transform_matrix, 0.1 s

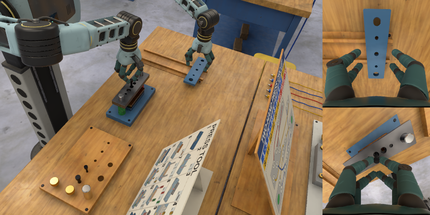R 403 13 136, -1 0 -100, -52 -86 1, 9, tips 19 -11 131, 19 13 131, -19 7 128, -19 -6 128. L 587 314 63, 0 0 -100, 100 1 0, 66, tips 19 41 131, 19 -41 131, -19 -41 131, -19 41 131. Camera 791 -629 803, -24 62 -74, 90 43 7
right matrix: 0.856 -0.517 -0.012 0.403 -0.518 -0.856 0.000 0.013 -0.011 0.006 -1.000 0.136; gripper: 0.009; thumb: 0.019 -0.011 0.131; index: 0.019 0.013 0.131; middle: -0.019 0.007 0.128; ring: -0.019 -0.006 0.128
left matrix: -0.007 1.000 0.001 0.587 1.000 0.007 0.001 0.314 0.001 0.001 -1.000 0.063; gripper: 0.066; thumb: 0.019 0.041 0.131; index: 0.019 -0.041 0.131; middle: -0.019 -0.041 0.131; ring: -0.019 0.041 0.131

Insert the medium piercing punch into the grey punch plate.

right matrix: 0.856 -0.517 -0.012 0.403 -0.517 -0.856 0.001 0.013 -0.011 0.006 -1.000 0.132; gripper: 0.000; thumb: 0.019 -0.003 0.127; index: 0.019 -0.001 0.125; middle: -0.019 0.001 0.125; ring: -0.019 0.000 0.126
left index: 0.019 -0.042 0.131; middle: -0.019 -0.042 0.131
